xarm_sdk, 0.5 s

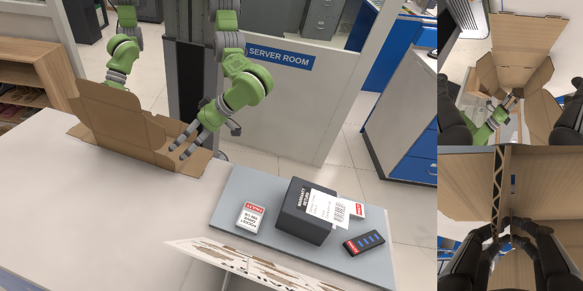R 477 -57 44, 65 -1 -76, 2 100 0, 0, tips 18 -5 146, 18 8 146, -18 9 146, -18 -5 147. L 434 222 87, 2 -64 -77, 100 2 1, 126, tips 18 100 127, 18 -102 129, -18 -102 129, -18 101 129. Base. Camera 954 467 573, -70 -21 -68, -33 94 6
right.set_servo_cartesian([477.3, -56.8, 43.9, 179.9, 40.7, 178.5])
right.set_gripper_position(0)
right.move_thumb(18.4, -4.9, 146.3)
right.move_index(18.4, 8.2, 146.5)
right.move_middle(-18.4, 8.8, 146.1)
right.move_ring(-18.4, -4.7, 146.9)
left.set_servo_cartesian([434.3, 221.6, 87.4, 179.6, 39.9, 90.8])
left.set_gripper_position(850)
left.move_thumb(18.5, 100.3, 127.3)
left.move_index(18.4, -102.4, 128.5)
left.move_middle(-18.4, -102.4, 128.5)
left.move_ring(-18.4, 100.9, 129.5)
base.move(0.0, 0.0, 0.0)

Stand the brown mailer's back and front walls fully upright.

right.set_servo_cartesian([478.5, -56.4, 42.4, 179.9, 41.0, 178.6])
right.move_thumb(18.4, 9.0, 139.1)
right.move_index(18.4, -12.3, 135.9)
right.move_middle(-18.4, -10.3, 136.1)
right.move_ring(-18.4, 16.1, 135.1)
left.set_servo_cartesian([435.7, 220.8, 86.7, 179.7, 39.8, 90.6])
left.move_thumb(18.5, 101.4, 126.5)
left.move_index(18.4, -102.1, 127.9)
left.move_middle(-18.4, -102.5, 128.4)
left.move_ring(-18.4, 101.9, 128.7)
base.move(-0.1, 0.0, 0.0)
